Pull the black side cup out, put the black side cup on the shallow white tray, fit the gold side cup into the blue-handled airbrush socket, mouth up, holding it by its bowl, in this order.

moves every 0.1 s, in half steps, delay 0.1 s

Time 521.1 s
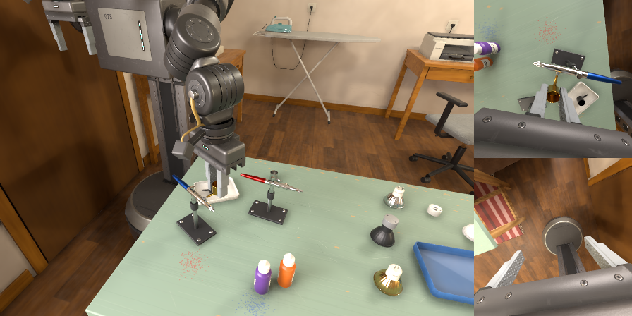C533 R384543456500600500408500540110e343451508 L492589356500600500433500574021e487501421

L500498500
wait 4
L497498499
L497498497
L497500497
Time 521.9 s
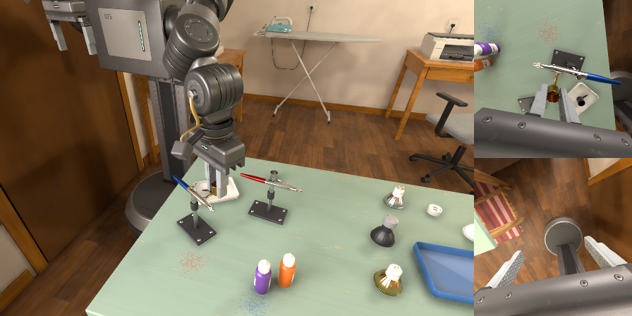C533 R384543456500600500408500540110e343451508 L492589355500600500433500574021e487501421

L497504497
L493504494498500501500
L491504491
L489506490
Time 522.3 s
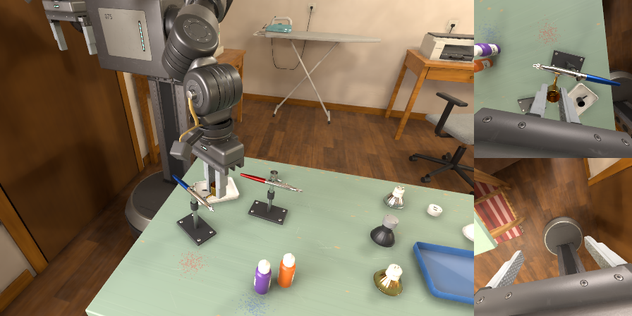C533 R384543457500600499408500540110e343451508 L491589355500600499432500574021e486502421

L488506488
L484506485
L481508482
L482508484
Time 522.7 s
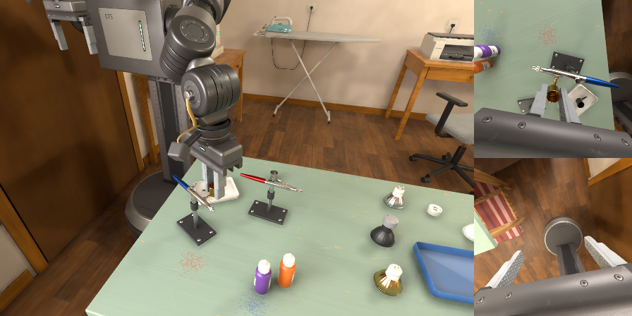C533 R384543457500600499408500540110e343451508 L490589354500600500432500574021e484504420

L486506489
L490504492
L492504493
L494502496
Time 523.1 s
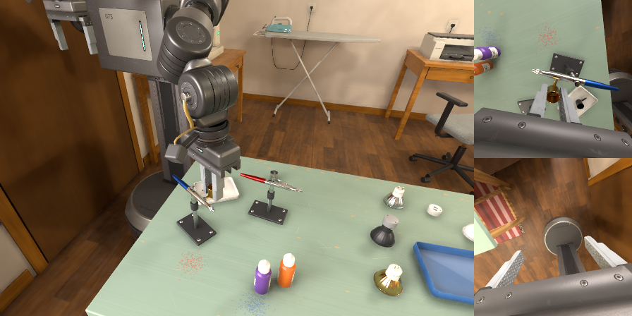C533 R384543457500600499408500540110e343451508 L490590354500600500432500574021e483504419

L497502499
L501500502
L503500503
hold
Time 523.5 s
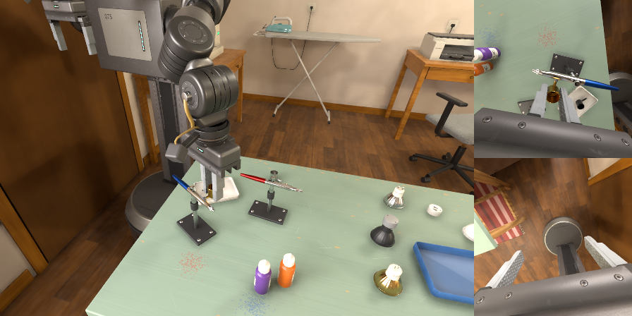C533 R383543456500600500408500540110e343451508 L490590354500600499433501574021e485503420

hold
hold
hold
L503500503500500500529
hold
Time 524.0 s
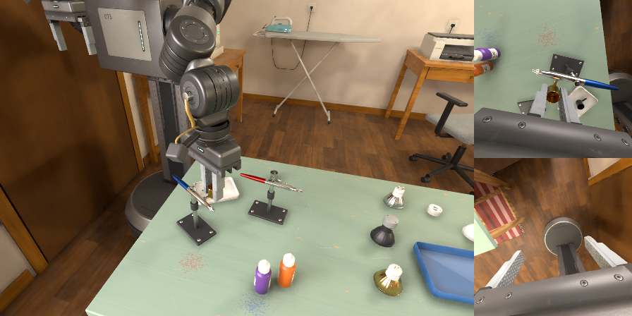C533 R383543456500600500408500540110e343451508 L490590354499600499433500574021e486503420

hold
hold
hold
hold
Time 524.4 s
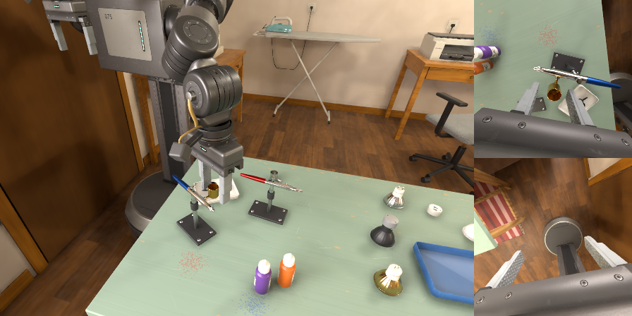C533 R384543456500600500408500539110e343451508 L491590354499600499433500574050e486502420

L496492500502500499500
L497480499
L498458501
L502430504
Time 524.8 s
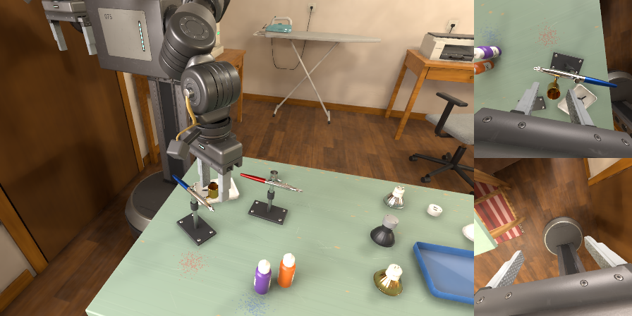C533 R384543456500600500408500540110e343451508 L491586354500600500433500574050e485501421

L507410510
L516406517
L518422516
L515446513
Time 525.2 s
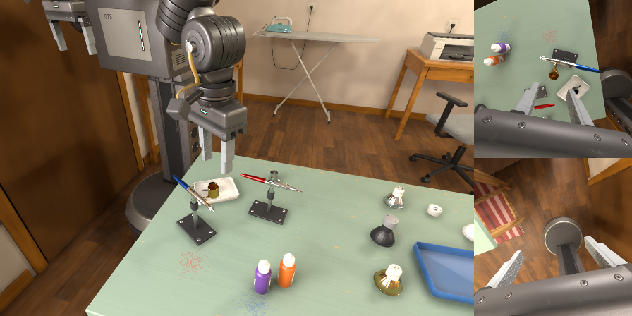C533 R383543456500600500408500540110e343451508 L493570356500600499433500574050e484493424

L508472507
L503488503
hold
hold
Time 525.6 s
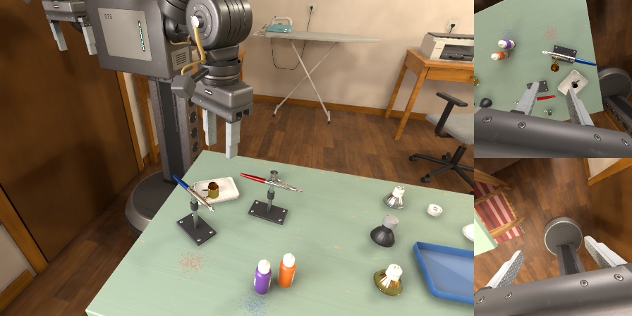C533 R384543456500600500408500540110e343451508 L494564357500600500433500574050e484488426

hold
hold
hold
hold
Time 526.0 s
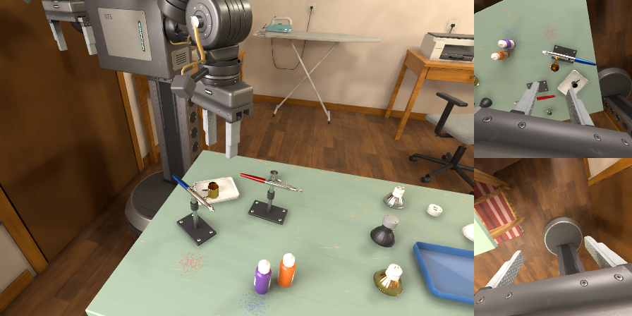C533 R384543456500600500408500540110e343451508 L494565357500600500433500574050e484488426

hold
hold
hold
hold
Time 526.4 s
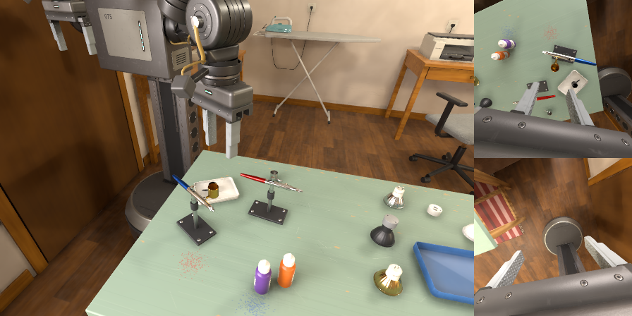C533 R384543456500600500408500540110e343451508 L494565357500600500433500574050e484488426

done
